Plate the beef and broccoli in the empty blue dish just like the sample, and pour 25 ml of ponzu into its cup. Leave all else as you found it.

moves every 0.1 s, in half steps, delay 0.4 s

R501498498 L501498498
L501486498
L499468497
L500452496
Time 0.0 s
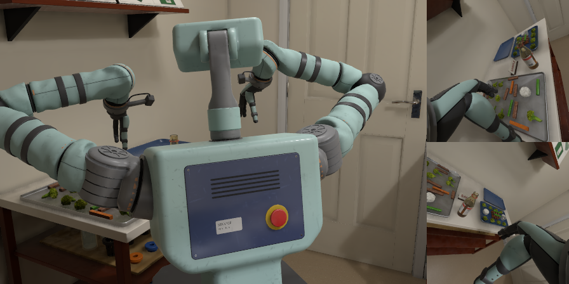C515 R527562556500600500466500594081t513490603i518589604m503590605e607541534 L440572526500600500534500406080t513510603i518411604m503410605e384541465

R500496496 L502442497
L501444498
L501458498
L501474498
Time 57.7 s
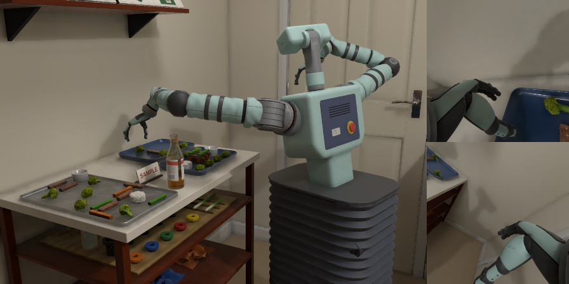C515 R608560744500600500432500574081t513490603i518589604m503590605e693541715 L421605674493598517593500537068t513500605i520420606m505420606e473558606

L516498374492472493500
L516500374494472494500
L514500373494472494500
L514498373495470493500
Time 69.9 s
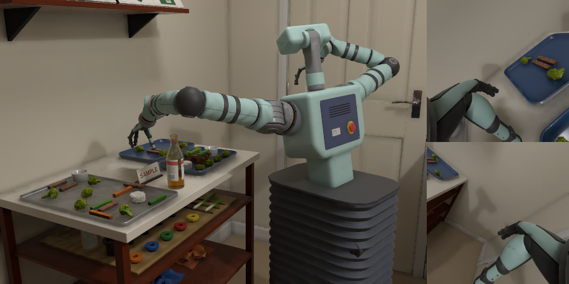C515 R608560744500600500432500574081t513490603i518589604m503590605e693541715 L432605640509598517587501451080t512510603i520412605m506410605e487549558

L491500376510498494500
L493508386506498497500
L494518405504500497500e517524478
L496526438e506530485
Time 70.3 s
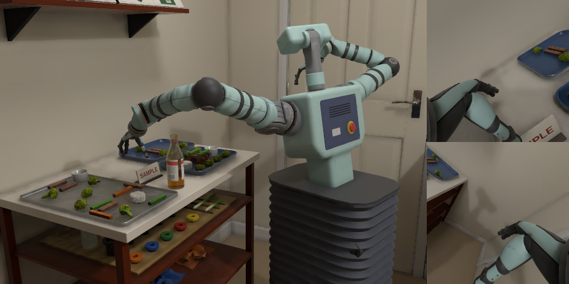C515 R608560744500600500432500574081t513490603i518589604m503590605e693541715 L430605611513596526589500454080t512510603i520412605m506410605e500543545

L499528469e499522493
L500516488
hold
L504498500
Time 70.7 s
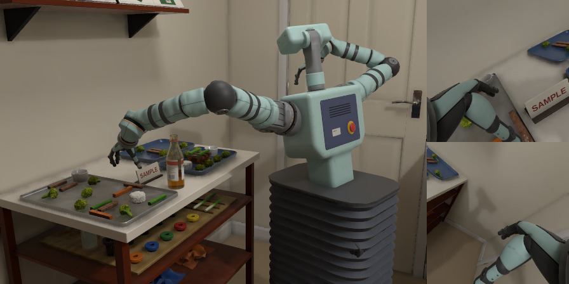C515 R608560744500600500432500574081t513490603i518589604m503590605e693541715 L428608587516593532589501455080t512510603i520412605m506410605e507545539

hold
hold
hold
hold
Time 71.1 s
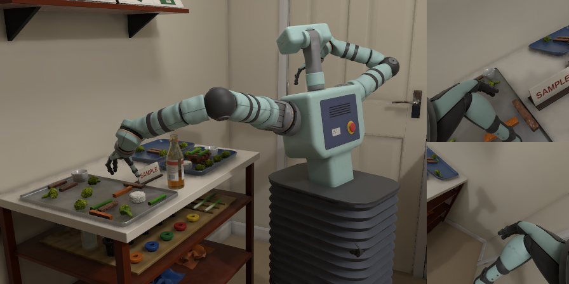C515 R608560744500600500432500574081t513490603i518589604m503590605e693541716 L427612583516593532589500455080t512510603i520412605m506410605e507548538

hold
L502496501
hold
L502494501
L503494502
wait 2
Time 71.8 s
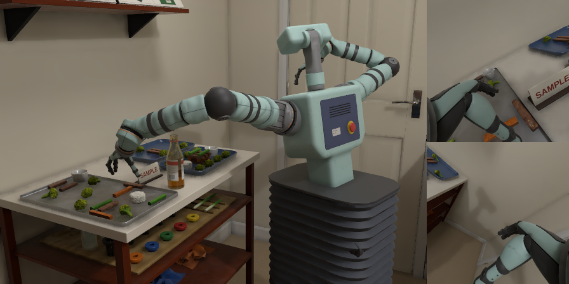C515 R608560744500600500432500574081t513490603i518589604m503590605e693541715 L427612583516593532589500455080t512510603i520412605m506410605e507548538

hold
L507504508
L512512520e499510497
L517522528
L518532533
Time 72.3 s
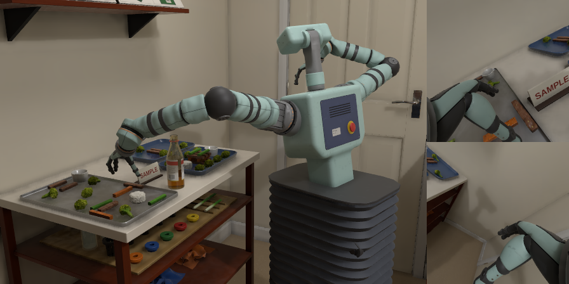C515 R608560744500600500432500574081t513490603i518589604m503590605e693541715 L427612583516593532589500455080t512510603i520412605m506410605e507548538

L516538525
L509538512
L505528503
L502518501
